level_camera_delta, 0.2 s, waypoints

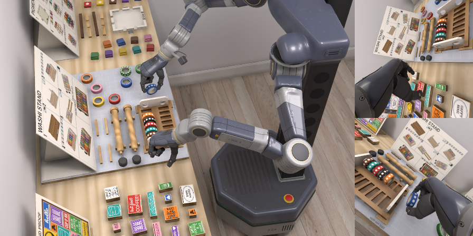R -125 1387 1315, -7 99 -15, -92 -13 -38, 26, tips 15 18 124, 15 74 125, 7 43 72, -10 41 64, -21 39 58. L -76 1314 929, -19 94 -29, 83 0 -55, 34, tips 15 -13 124, 15 -80 126, 6 -44 74, -10 -40 66, -21 -39 60. Base. Camera 1476, -1 77 64, 100 2 0

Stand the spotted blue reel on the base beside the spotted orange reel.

R493471457506516511484t501516497i502484497m500500497r500500497l501500498 L500500500500500500499t500500500i500499500m500500500r500500500l500500500 B500500500
